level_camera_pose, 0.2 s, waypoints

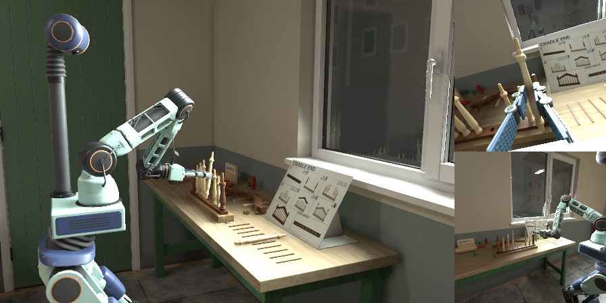R -94 379 1830, 90 17 41, 42 0 -91, 16. Base. Camera 592, 0 15 99, 100 0 0
R476595707590517541542500409016 B500500500

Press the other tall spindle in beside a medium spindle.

R471595720589510545546500411000
